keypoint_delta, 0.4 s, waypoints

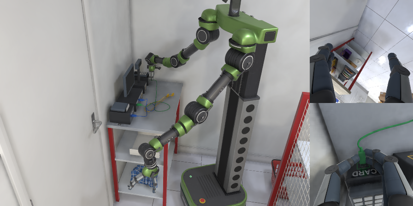R -28 1202 2371, 0 100 -9, -20 -9 -98, 9, tips 0 -11 142, 12 14 146, -12 14 146. L -71 1232 1092, -40 88 -27, 88 45 18, 126, tips 0 75 145, 12 -74 147, -12 -74 147. Base. Camera 2116, 0 53 85, 100 0 0

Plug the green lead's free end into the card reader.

R486497503496500491500502508t500533478i500466480m500465479 L499500500
